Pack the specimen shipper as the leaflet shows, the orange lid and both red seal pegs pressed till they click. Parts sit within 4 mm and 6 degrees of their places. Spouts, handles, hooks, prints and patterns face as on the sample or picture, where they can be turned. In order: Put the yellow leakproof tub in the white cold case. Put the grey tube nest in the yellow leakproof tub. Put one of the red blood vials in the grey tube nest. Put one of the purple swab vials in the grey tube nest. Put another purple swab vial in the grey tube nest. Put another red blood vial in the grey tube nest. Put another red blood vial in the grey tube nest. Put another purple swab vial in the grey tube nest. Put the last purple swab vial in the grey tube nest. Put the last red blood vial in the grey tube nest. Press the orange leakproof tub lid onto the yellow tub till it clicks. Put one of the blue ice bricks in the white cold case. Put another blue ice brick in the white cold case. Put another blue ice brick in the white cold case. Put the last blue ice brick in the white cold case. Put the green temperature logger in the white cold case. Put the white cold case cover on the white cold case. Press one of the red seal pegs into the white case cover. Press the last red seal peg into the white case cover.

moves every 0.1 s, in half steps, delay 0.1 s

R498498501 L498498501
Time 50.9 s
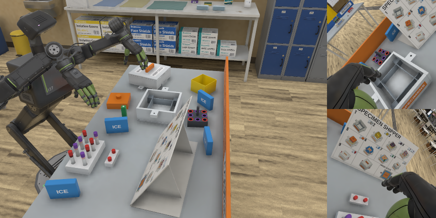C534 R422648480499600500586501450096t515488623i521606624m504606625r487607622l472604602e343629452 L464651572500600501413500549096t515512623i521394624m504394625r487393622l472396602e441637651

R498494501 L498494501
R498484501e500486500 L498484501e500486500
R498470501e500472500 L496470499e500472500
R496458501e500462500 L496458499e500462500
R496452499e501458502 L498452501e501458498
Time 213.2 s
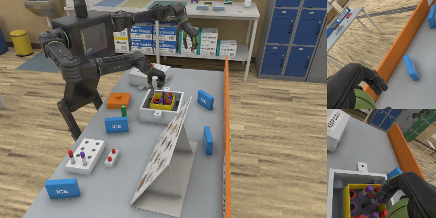C534 R490674548502600501575498566031t515524624i524570625m506570625r490541563l479539559e406622500 L541644615501600501423500564030t515476625i523431626m506431625r490460566l478461559e494616698

R433506414501516502500r500500502e419504459
R435508415500516500500e419504466
R434512413498516501500r500499501e416504471
R434508413498516501500e418498476
R432510412501516502500e420500482
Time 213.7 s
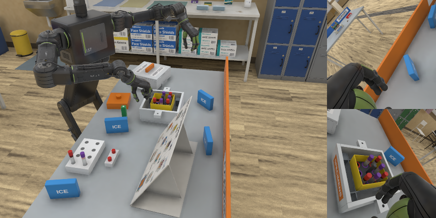C534 R473677525501600500584499554031t515524624i523569625m506570625r490540566l478539560e383622489 L541644615501600501423500564030t515476625i523431626m506431625r490460566l478461559e494616698

R434510413501516502500
R434510411501518502500
R434510413501516502500
R434510413498516501500
R434508413498516501500e434498503
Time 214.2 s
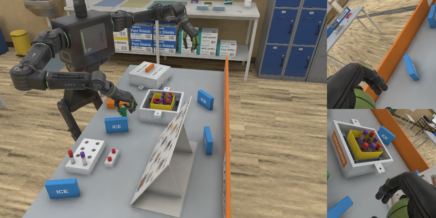C534 R455680501500600501591500541031t515524624i523569625m506570625r490540566l478539560e361623486 L541644615501600501423500564030t515476625i523431626m506431625r490460566l478461559e494616698

R434510411500518500500e443496505
R434510411500518500500e448498507
R433510414501516502500e452498508
R435508415501516502500
R434510413500516500500
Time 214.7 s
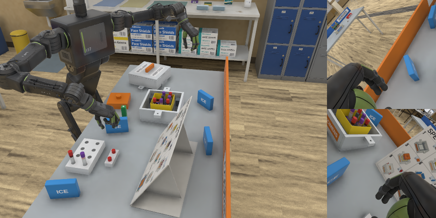C534 R438683478499600501597501526031t515524624i523569625m506570625r490540566l478539560e345622488 L541644615501600501423500564030t515476625i523431626m506431625r490460566l478461559e494615698

R434508413500516500500
R437510414499516502500
R441510422499516502500
R451508433500514500500
R459504447500510500500
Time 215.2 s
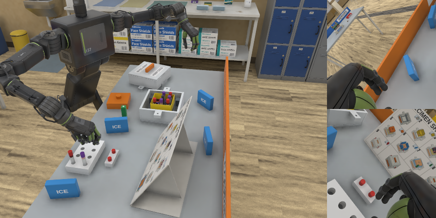C534 R421686455498600501599501511031t515524624i523569625m506570625r490540566l478539560e338623490 L541644615501600501423500564030t515476625i523431626m506431625r490460566l478461559e494616698

R473502466498506501500
R482500480498504501500
R491498490
R498498499500502500500
hold
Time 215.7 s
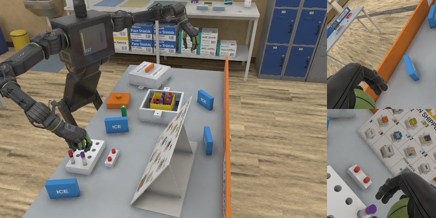C534 R416687448498600501600501507031t515524624i523569625m506570625r490540566l478539560e337624490 L541644615501600501423500564030t515476625i523431626m506431625r490460566l478461559e494616698

R499498502
hold
hold
hold
R501498504
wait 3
R499502502
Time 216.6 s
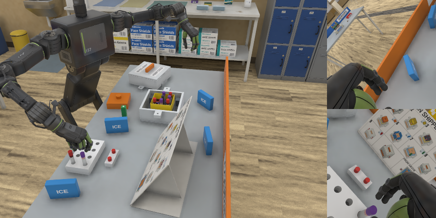C534 R417687448498600501600502506031t515524624i523569625m506570625r490540566l478539560e337624490 L541644615501600501423500564030t515476625i523431626m506431625r490460566l478461559e494616698

R499510502e507496496
R499520502
R500526500
R498524501
R499516502t500505500i500496500m500495500
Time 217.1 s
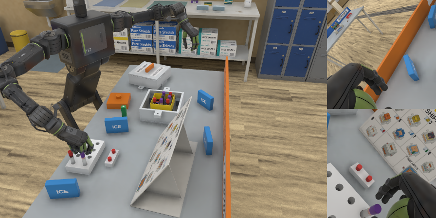C534 R417692448498600501600502506031t515524624i523569625m506570625r490540566l478539560e338624490 L541644615501600501423500564030t515476625i523431626m506431625r490460566l478461559e494616698

R499510502
R499504502t500505500i500496500m500495500
Rt500504500i500496500m500495500
Rt500504500i500496500m500495500
Rt500504500i500495500m500495500
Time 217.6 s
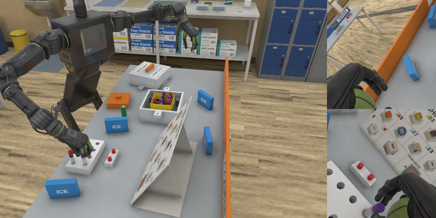C534 R417694449498600501600501506018t515530624i523564625m506563625r490540566l478539560e338625490 L541644615501600501423500564030t515476625i523431626m506431625r490460566l478461559e494616698

Rt500504500i500495500m500495500
Rt500505500i500495500m500495500
Rt499500500i500495500m500500499
Rt500503499i500499500m500498499
Rt500508497i500498499m500496498r500500499l501500499
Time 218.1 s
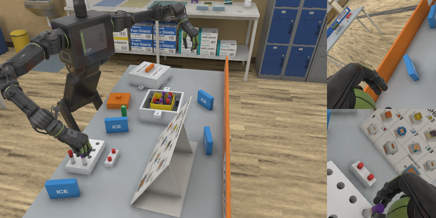C534 R417694449498600501600501506012t515531625i524558626m506559625r490540566l478539560e338625490 L541644615501600501423500564030t515476625i523431626m506431625r490460566l478461559e494616698

Rt501511497r500500497l501500497
R501490502i499497498m500495498
R501480502i499496499r500500497l501500497
R498464501r500500497l501500498
R499450502i499496499l501500498
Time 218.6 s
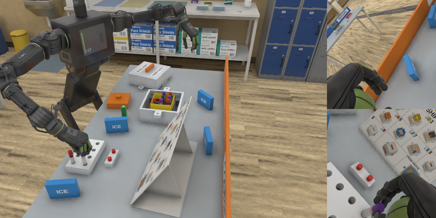C534 R417692449498600501600502506010t516533624i524559625m507559625r490540562l479539556e338625490 L541644615501600501423500564030t515476625i523431626m506431625r490460566l478461559e494616698

R502440508500498500500r500500497l500500498
R510434518500496500500
R525434541500492500500r500501497l500501498
R540438563500488500500
R553450578500484500500
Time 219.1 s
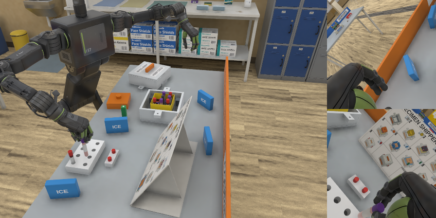C534 R421676454499600500599501511010t515533624i524559625m507559625r490540559l479540553e336621490 L540644615501600501423500564030t515476625i523431626m506431625r490460566l478461559e494616698

R557462585500482500500r500501499l500501499e521486492
R558474591500482500500
R558480591500482500500
R558484591502482499500r500501499l500501499
R558484591500482500500
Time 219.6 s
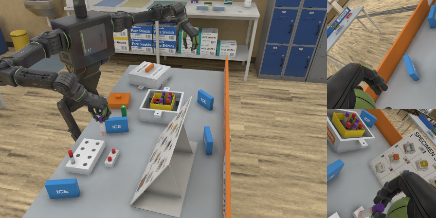C534 R436668477498600500596502527010t515533624i524559625m507559625r490541557l478541552e341618489 L541644615501600501423500564030t515476625i523431626m506431625r490460566l478461559e494616698

R558484589500482500500
R558484591500482500500
R558486589500482500500e565490493
R558486591502482499500e570490496
R558484589502482499500e573492499
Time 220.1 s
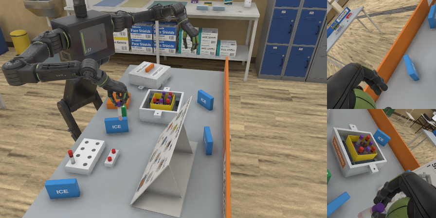C534 R453664501498600500591502542010t515533624i524559625m507559625r490542557l478542551e356618486 L541644615501600501423500564030t515476625i523431626m506431625r490460566l478461559e494616698

R556486590500482500500e578494502
R558484589500482500500e584492508
R558486591500482500500e583492513
R558486591499482498500
R556486590499482498500
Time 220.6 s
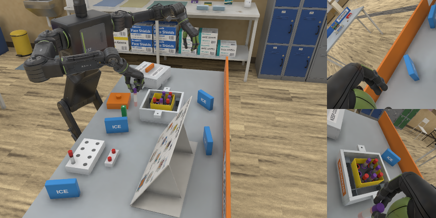C534 R469661525498600500582502557010t515533624i524559625m507559625r490542557l478542551e377615488 L541644615501600501423500564030t515476625i523431626m506431625r490460566l478461559e494616698

R555488588500482500500
R558492589500482500500e589492538
R558502589501482498500
R554516582501484498500
R541542569500486500500t501510497i499495498r499501499
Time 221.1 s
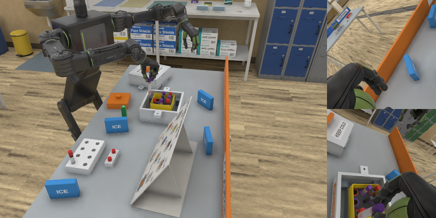C534 R485660549498600499571502570010t515533624i524559625m507559625r490542557l478542551e401614496 L541644615501600501423500564030t515476625i523431626m506431625r490460566l478461559e494616698

R529562550500490500500t502511497m499494498
R514568527t502512497i499494498m499493498
R502560508501498498500t501511497i499495498m499494498e509530510
R496542499t500508498i499496499m500496499
R496524499499500498500m500496498
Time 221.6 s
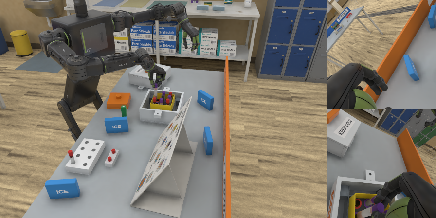C534 R491676558498600499567502575010t516534625i524559625m506558626r490543556l478542551e411622504 L541644615501600501423500564030t515476625i523431626m506431625r490460566l478461559e494616698

R498512499
R498500501
hold
hold
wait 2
R495498497
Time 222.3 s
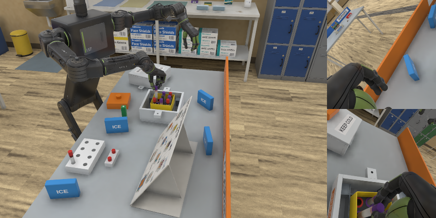C534 R491678558498600499567502574010t516533625i523559626m506558626r490543556l478542551e411624504 L541644615501600501423500564030t515476625i523431626m506431625r490460566l478461559e494615698

hold
hold
hold
R495500497
R495504497501500498500t499508497
R495510497
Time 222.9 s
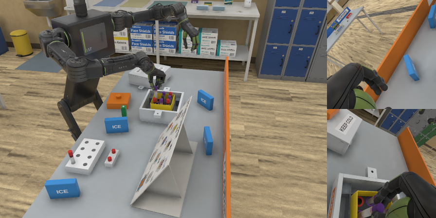C534 R491678558498600499567502574010t516533625i523559626m506558626r490543556l478542551e411624504 L541644615501600501423500564030t515476625i523431626m506431625r490460566l478461559e494615698

R496514499
R498514501
R498510501
R498504501
hold
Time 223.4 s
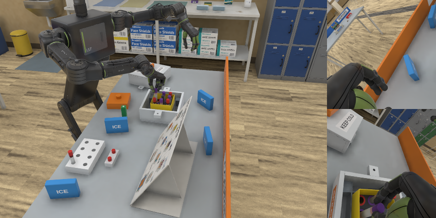C534 R491682558499600500567501575010t516533624i523558625m506558625r490543556l478542551e410626504 L541644615501600501423500564030t515476625i523431626m506431625r490460566l478461559e494615698

hold
R496504499499502498500
R496510499
R496520499501500498500
R498526501501500496500
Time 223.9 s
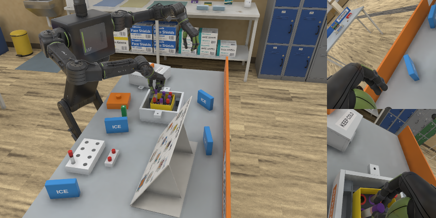C534 R491684558500600500567500574010t516533624i523558625m506558625r490543556l478542551e410627504 L541644615501600501423500564030t515476625i523431626m506431625r490460566l478461559e494615698

R498528501
R496522501
R496518501
R498510499
R498504499
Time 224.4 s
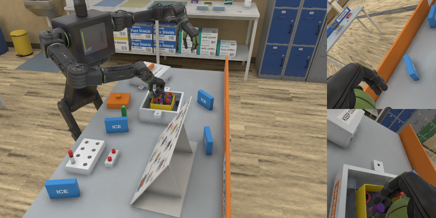C534 R491690558502600500567499574010t516533624i523558625m506558625r490543556l478542551e409631504 L541644615501600501423500564030t515476625i523431626m506431625r490460566l478461559e494615698

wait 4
R498500501
hold
R496500501
Rt499509498i500495498
Rt499511497m500495498
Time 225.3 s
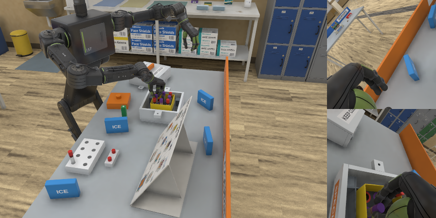C534 R491691558502600500567499574010t516533624i523558625m506558625r490543556l478542551e409632504 L541644615501600501423500564030t515476625i523431626m506431625r490460566l478461559e494615698

Rt499508498m500496499
Rt500503499i499499500m500499499
R498502499t501499500i499502501m500501500
Rt501497500i500504501m500503500
R496498501t501495500i500506500m500505500
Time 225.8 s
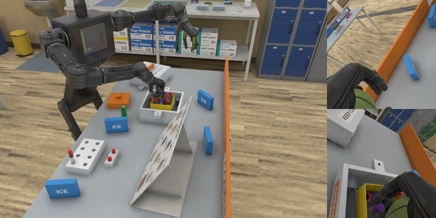C534 R491691558502600500567499574013t515532624i523559626m506559625r490543556l478542551e409632504 L541644615501600501423500564030t515476625i523431626m506431625r490460566l478461559e494615698

R496488501t500493500i500508500m500509500r500500503l501498503
R498476499t500496500m500506500r500499504l500499503
R498460499t499496500i500506500m500506500r500498507l501498505e503476495
R493446496r500499504l500499503e500468492
R479436479502502499500r500501504e482468480
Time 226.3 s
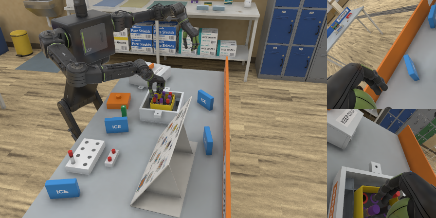C534 R491686558502600500567499574029t515525624i523569626m506569625r490541562l478540555e409629503 L541644615501600501423500564030t515476625i523431626m506431625r490460566l478461559e494616698

R465434458502506499500r500500502l500500502e461466468
R448454438501508502500r500500502e444474460
R436474425501510502500e427488457
R430490419501512502500r500500501l501500502e419492459
R429498417500512500500r500499501
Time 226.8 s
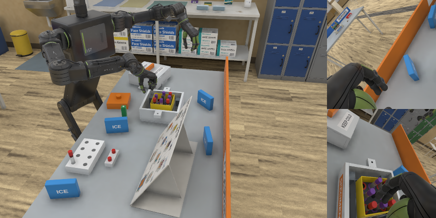C534 R479674543501600500572499569031t515524624i524570626m506570625r490541565l478540558e396622494 L541644615501600501423500564030t515476625i523431626m506431625r490460566l478461559e494616698

R432506420498510501500
R432508420499510502500r500499501
R432510420501510502500
R432510418501512502500e415500488
R430512419500512500500e417500494
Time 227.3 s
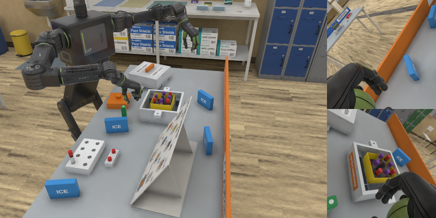C534 R461676521501600500579499561031t515524624i524570626m506570625r490540566l479540559e373623487 L541644615501600501423500564030t515476625i523431626m506431625r490460566l478461559e494616698

R430510419500510500500e422500498
R432510418501510502500e430500502
R434510419501512502500e433500505
R432510418500512500500e438500508
R432512420500510500500e438496510
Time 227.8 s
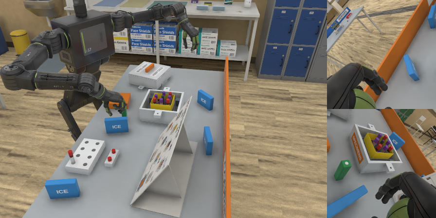C534 R443680500500600500585500552031t515524624i524570626m506570625r490540566l479540559e351623487 L541644615501600501423500564030t515476625i523431626m506431625r490460566l478461559e494616698

R432510418501510502500
R432510420501510502500
R432510418498512501500
R432510420498512501500
R430510421501510502500
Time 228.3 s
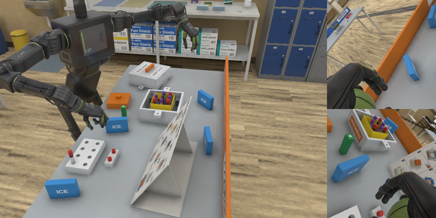C534 R425683477499600500590500544031t515524624i524570626m506570625r490540566l479540559e337622490 L541644615501600501423500564030t515476625i523431626m506431625r490460566l478461559e494616698

R433510422501510502500
R435510423501510502500
R441508428500510500500
R449508440500510500500
R461504453
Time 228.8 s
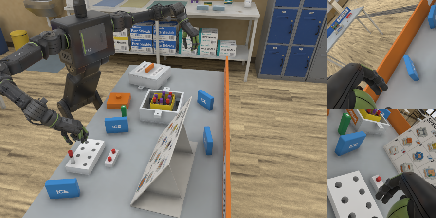C534 R408686457499600501594501535031t515524624i524570626m506570625r490540566l479540559e331623492 L541644615501600501423500564030t515476625i523431626m506431625r490460566l478461559e494616698

R472502469498504501500e502498499
R484500482e502494499
R491500492
hold
hold
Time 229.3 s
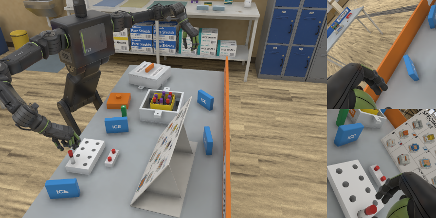C534 R403687450499600501595501532031t515524624i524570626m506570625r490540566l479540559e331623492 L541644615501600501423500564030t515476625i523431626m506431625r490460566l478461559e494616698

hold
hold
R501496502
R501496504
R501496504
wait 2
R499504502500502500500
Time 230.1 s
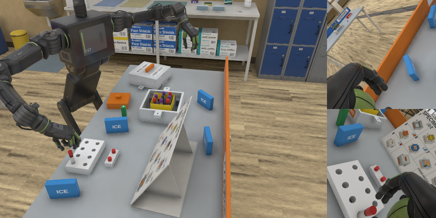C534 R403687451499600501595501533031t515524624i524570626m506570625r490540566l479540559e331623492 L541644615501600501423500564030t515476625i523431626m506431625r490460566l478461559e494616698

R499512502
R499520502
R498526501
R498524501
R501516502t500505500i500494500m500495500
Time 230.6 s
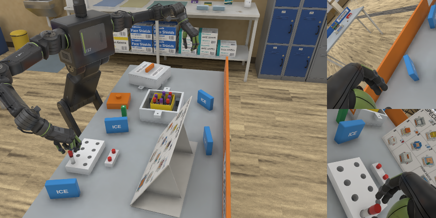C534 R403692451498600501595501532031t515524624i524570626m506570625r490540566l479540559e332624492 L541644615501600501423500564030t515476625i523431626m506431625r490460566l478461559e494616698

R499508502
R499504502501500502500t500505500i500494500m500495500
Rt500504500i500494500m500495500
R499498502500500500500t500504500i500494500m500495500
R498498501t500504500i500494500m500495500
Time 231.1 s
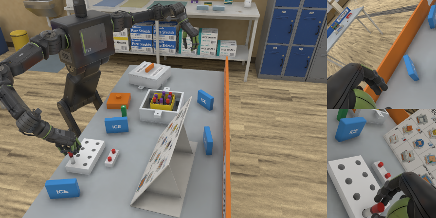C534 R403694451498600501595502532017t515530624i524562626m506563625r490540566l479540559e333625492 L541644615501600501423500564030t515476625i523431626m506431625r490460566l478461559e494616698

Rt500504500i500494500m500495500
Rt500499500i500493500m500495500
Rt500504499i500498499m500499499
Rt501509497i499498498m500498498r500501498l500500498
Rt502515496i499497498m500497498r500500497
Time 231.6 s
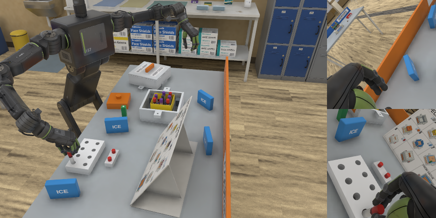C534 R403694451498600501595502532012t515531625i524556626m506559626r490540566l479540559e333625492 L541644615501600501423500564030t515476625i523431626m506431625r490460566l478461559e494616698

R499496502t502513496i499496498m500495498r500500497l501500497
R499488502t501511497i499494498r500500497
R499478502m500494497r500500497l501501498
R499464502r500500497l500500498
R501450502r500500497l500500498
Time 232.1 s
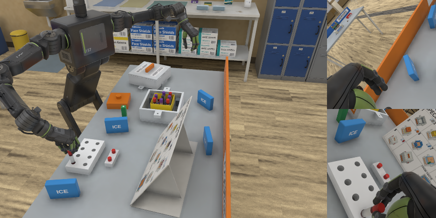C534 R403691451498600501595502532010t515533624i524557625m506560625r490540561l479540556e332624492 L541644615501600501423500564030t515476625i523431626m506431625r490460566l478461559e494616698

R505438509
R512432519500498500500r500501497l500501498
R530434543500494500500
R546440563500492500500
R558452577501490502500r500501498l500501498
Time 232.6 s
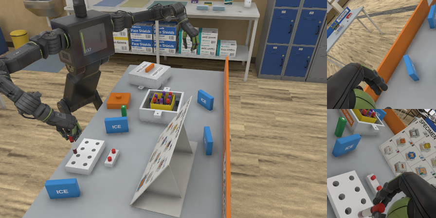C534 R408675457498600501594502534010t515533624i524557625m507560625r490541558l478541553e330621492 L540644615501600501423500564030t515476625i523431626m506431625r490460566l478461559e494616698

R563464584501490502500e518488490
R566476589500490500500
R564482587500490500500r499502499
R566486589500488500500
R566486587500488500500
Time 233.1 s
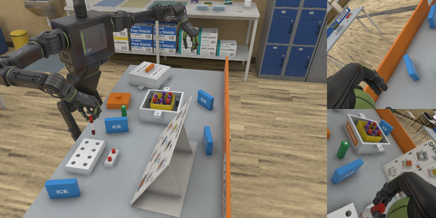C534 R425668479497600500590503543009t515533624i524556625m506559625r490542556l478542551e334619491 L541644615501600501423500564030t515476625i523431626m506431625r490460566l478461559e494616698

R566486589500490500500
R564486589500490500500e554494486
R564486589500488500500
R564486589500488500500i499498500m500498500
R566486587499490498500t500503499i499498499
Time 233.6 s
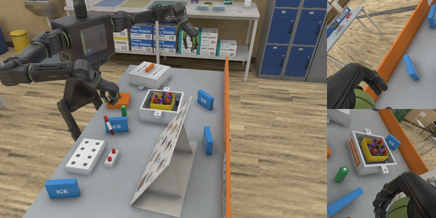C534 R443665502496600499585504552000t516542622i523552624m506554623r490543556l478542551e349618487 L541644615501600501423500564030t515476625i523431626m506431625r490460566l478461559e494616698

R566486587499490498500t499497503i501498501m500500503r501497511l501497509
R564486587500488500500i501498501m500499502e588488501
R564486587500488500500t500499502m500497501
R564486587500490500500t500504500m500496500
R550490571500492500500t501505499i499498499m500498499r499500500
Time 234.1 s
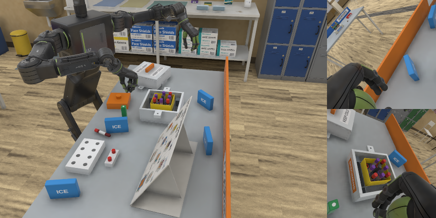C534 R462662526496600499580504561000t515540624i524551625m506552625r491540566l479539560e371616487 L541644615501600501423500564030t515476625i523431626m506431625r490460566l478461559e494616698

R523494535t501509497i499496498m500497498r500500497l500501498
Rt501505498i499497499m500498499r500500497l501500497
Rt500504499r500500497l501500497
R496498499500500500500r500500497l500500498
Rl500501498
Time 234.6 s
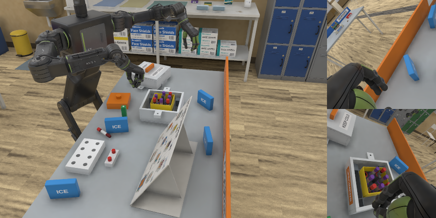C534 R467661533496600498578504563000t515542624i524550625m507551625r490540563l479539557e381616488 L541644615501600501423500564030t515476625i523431626m506431625r490460566l478461559e494616698

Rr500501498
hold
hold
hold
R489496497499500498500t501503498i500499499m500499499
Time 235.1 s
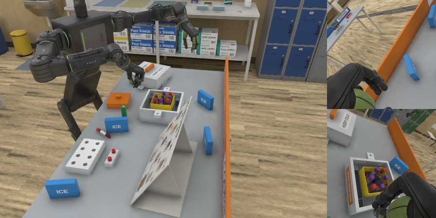C534 R467661533496600498578504563000t515542624i524550625m507551625r490541561l479540555e382616489 L541644615501600501423500564030t515476625i523431626m506431625r490460566l478461559e494616698

R482494495497498497500t501497499i500505500m500505500r500500501l500500501
R466502489494496493500t500488500i501514501m500514500r500500503l500500502
R447516484491494490500t500483501i500518501m500518501r500500504
R429532477485492486500i500515500l500500502
R417542475482490482500t500492500r500500502l500500502
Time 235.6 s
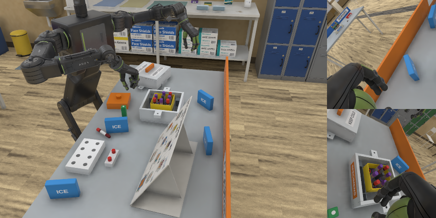C534 R459663530502600493576503565021t515529624i524565626m507566625r490541564l479540557e374616487 L541644615501600501423500564030t515476625i523431626m506431625r490460566l478461559e494616698

R410550472484490482500r500500502
R410554471484490482500
R410558471484490482500l500499501
R412560472484490482500
R415564473484490482500
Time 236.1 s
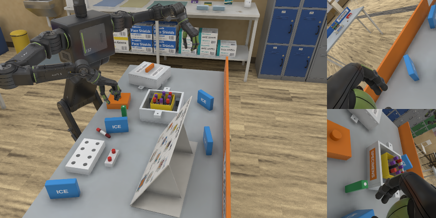C534 R436677522520596479570501572031t515524624i524570625m507570626r490540566l478539559e344622488 L541644615501600501423500564030t515476625i523431626m506431625r490460566l478461559e494616698

R419568474486490481500
R427574478487492485500
R438576481490494486500
R458570485493496490500
R474558491496498495500
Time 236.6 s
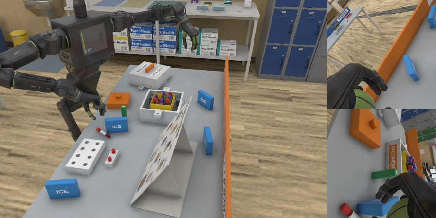C534 R418696516536588470564500576031t515524624i524570625m507570626r490540566l478539560e320622498 L541644615501600501423500564030t515476625i523431626m506431625r490460566l478461559e494616698

R487540498498498499500
R496524499
R498510501
hold
hold
